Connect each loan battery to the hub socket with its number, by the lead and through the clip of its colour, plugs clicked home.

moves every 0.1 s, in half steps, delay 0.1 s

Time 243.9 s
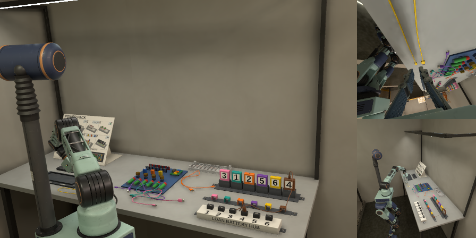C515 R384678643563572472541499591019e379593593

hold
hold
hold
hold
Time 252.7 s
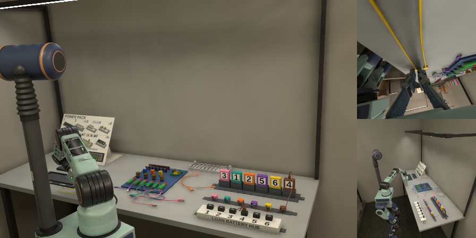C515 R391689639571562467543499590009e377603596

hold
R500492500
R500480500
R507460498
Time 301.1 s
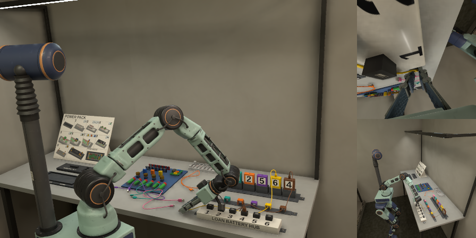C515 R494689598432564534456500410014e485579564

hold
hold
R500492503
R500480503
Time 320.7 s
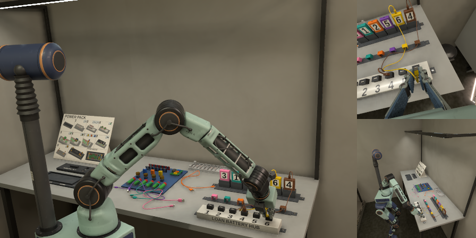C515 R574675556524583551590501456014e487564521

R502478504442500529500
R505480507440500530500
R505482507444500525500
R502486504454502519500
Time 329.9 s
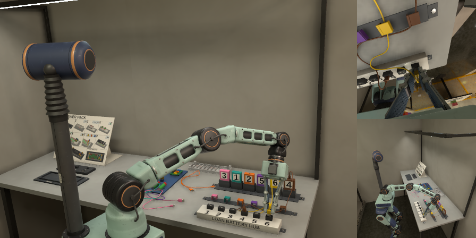C515 R579676566474581448589500455014e520609562

R498510499510500495500
R498512499
R500510500506500500500
hold
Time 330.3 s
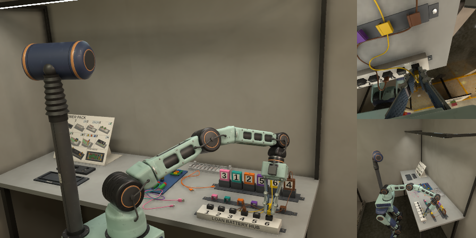C515 R578677565476584451589499455014e518603563

hold
hold
hold
hold
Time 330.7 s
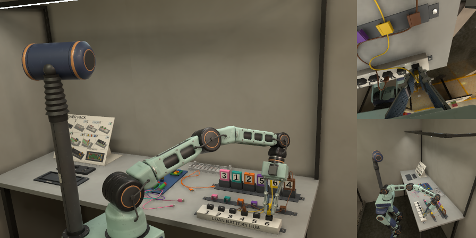C515 R578677565475584451589500455014e518603563

hold
hold
hold
hold
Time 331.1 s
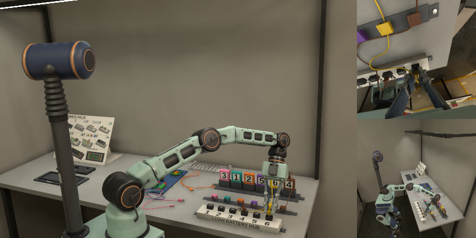C515 R578677565475584451589500455014e518603563

hold
hold
R500506500500500500500
R500502500499500502510
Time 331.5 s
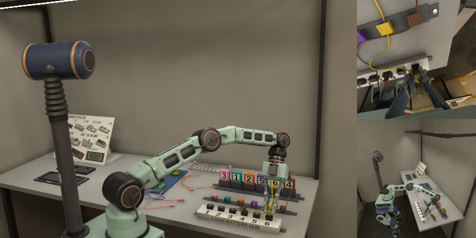C515 R578677565475584451589500455014e518603563

R500502500499500502509
R500500500
hold
R500498500504500498500
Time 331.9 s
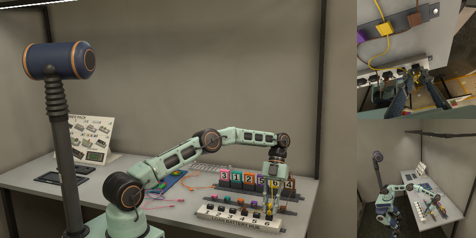C515 R578677565475583450589500455023e518604563

R500494497512500495500
R498488496522500490500
R495486493534500482500
R495486490545500476500
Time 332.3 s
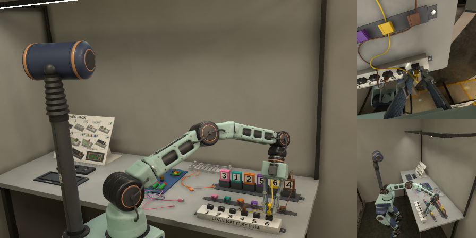C515 R578676565480590461589501455023e513585559

R494486489555500474500
R494492489562500472500
R493498486560502470500
R492502488560502470500e469428393
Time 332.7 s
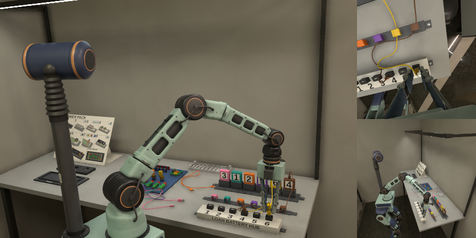C515 R577674562499600502590501456023e502559540

R492504488558500473500e482452396
R495506488551500475500e497474407
R496510489547500477500e511492406
R498510490540500482500
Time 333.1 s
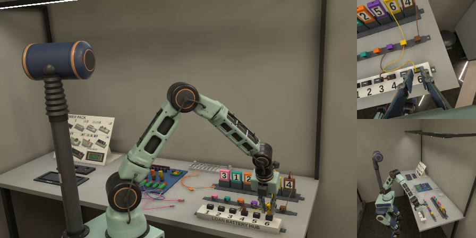C515 R575675561519588542590501456023e500552519

R499506492532500485500
R500504497521500492500
R500502500508500497500
hold
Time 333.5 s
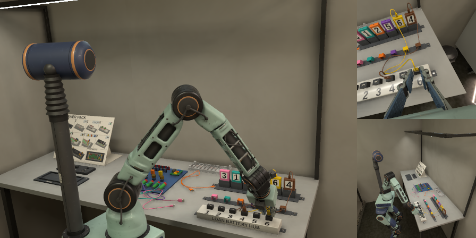C515 R575675559528576559590501456023e503554508

hold
hold
hold
hold
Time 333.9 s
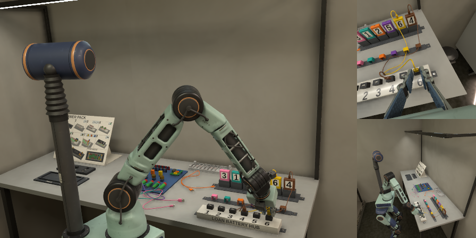C515 R575676559528576559590501456023e503554508

hold
hold
hold
hold
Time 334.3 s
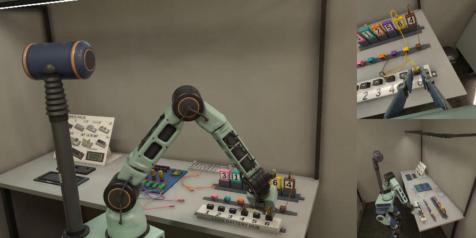C515 R575676559528576559590501456023e503554508

hold
hold
hold
hold
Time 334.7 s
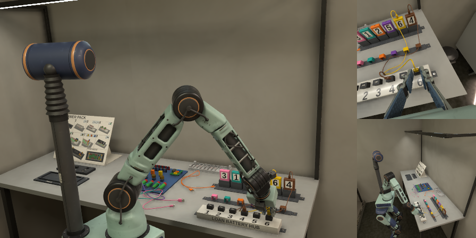C515 R575676559528576559590501456023e503554508

hold
hold
hold
R501502498
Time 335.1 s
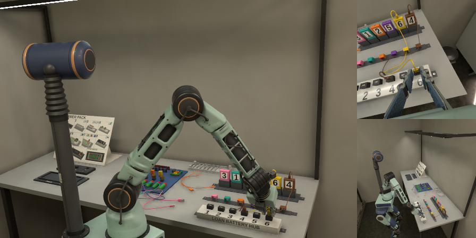C515 R575676559528576559590501456023e503554508

R501502498501500498477
R500502500
hold
hold
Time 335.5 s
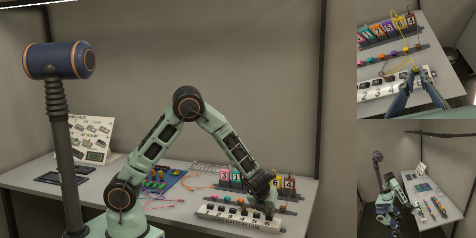C515 R576676559528576559590501456015e503554507

hold
hold
hold
hold
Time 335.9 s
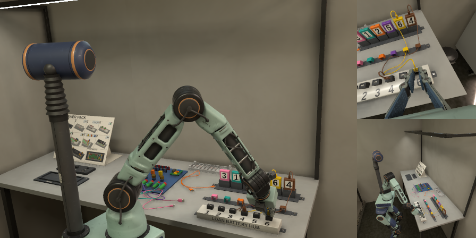C515 R576676559528576559590500456014e503554507

hold
R498506499
R498512499503498500500
R498518499
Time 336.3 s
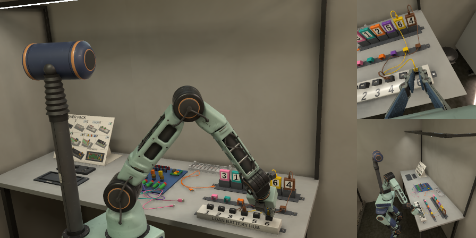C515 R576676559529575560590500456014e504555506

R499524502497500503500
R499528502
R499532502
hold
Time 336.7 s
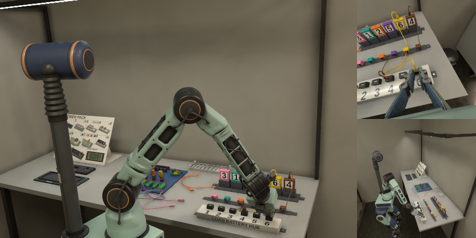C515 R575677559529574561590500457014e505556505

hold
R500516500
R500510500
R498506499497500503500
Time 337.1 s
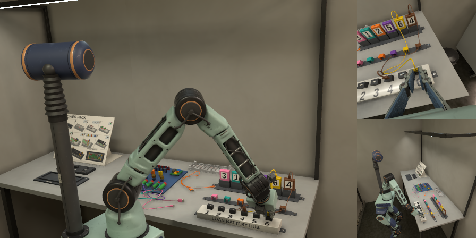C515 R575678559529574560590501457014e505556506

R498502499499500502500
hold
hold
hold
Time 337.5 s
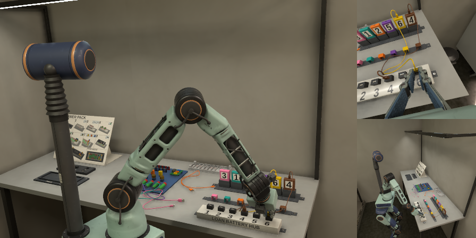C515 R575678559528575560590501456014e504555506

hold
hold
hold
hold
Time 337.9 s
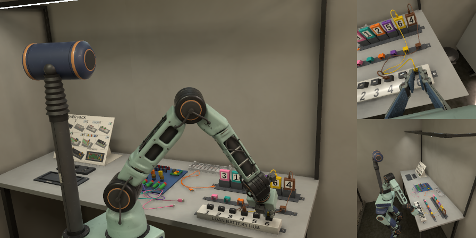C515 R575678559528575560590501456014e504555506

hold
hold
hold
hold
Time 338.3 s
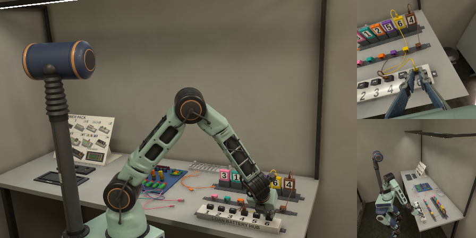C515 R575678559528575560590501456014e504555506

hold
R498502499500500500512
hold
hold
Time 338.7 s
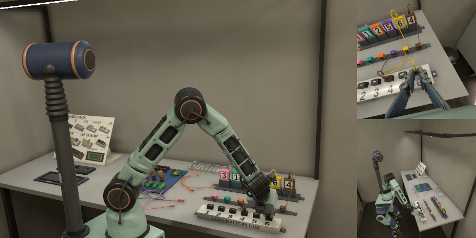C515 R575678559528575560590501456019e505555506

hold
R501498498
R497490492
R493480483
